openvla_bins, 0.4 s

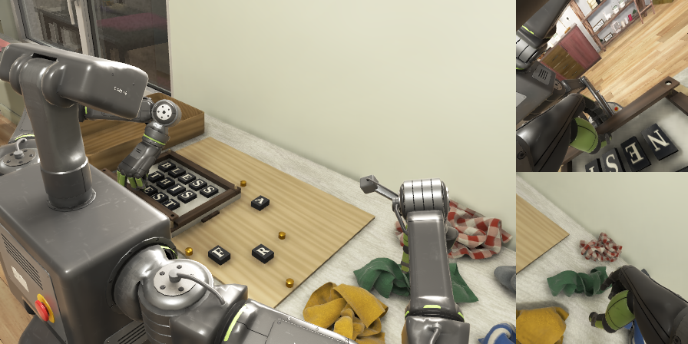R 302 167 842, -5 85 52, 67 -35 65, 29, tips 15 16 124, 15 77 126, 6 43 74, -10 40 66, -22 39 59. L -320 51 1141, -5 85 53, 66 -37 65, 17, tips 15 -30 125, 23 -63 125, 7 -62 126, -10 -43 56, -22 -42 51. Base. Camera 724, 5 -85 -52

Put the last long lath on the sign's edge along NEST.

128 128 128 128 128 128 79 128 128 128 128 128 128 128 128 128 128 128 128 128 128 128 128 129 128 127 129 128 6 128 128 128 128 128 128 128 128 128 128 128 128 128 128 128 128 128 128
